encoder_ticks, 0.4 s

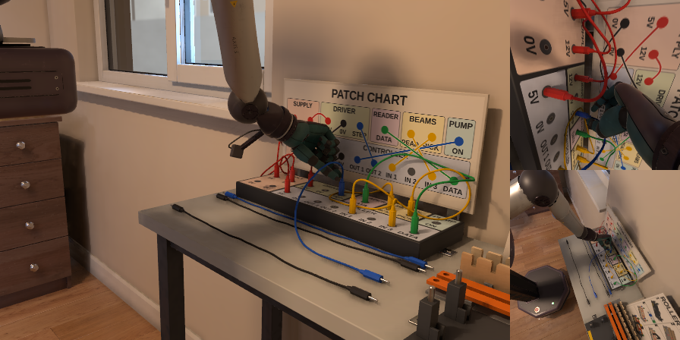R joints 10 70 13 92 27 -46 -86, 665 -86 79, 32 -69 -65, 91 42 -1, 5, tips 14 34 124, 16 63 126, 7 45 63, -10 43 56, -22 42 51. Torso joints 777. Base. Camera -97 -701 332, 64 73 -25, 75 -66 1
2164,2843,2193,3100,2352,1530,1072,5,14,34,124,16,63,126,7,45,63,-10,43,56,-22,42,51,777,0,0,2048

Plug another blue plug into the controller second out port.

2197,2661,2158,3166,2506,1796,963,6,15,32,124,15,62,125,6,43,72,-10,41,62,-22,40,57,776,0,0,2048
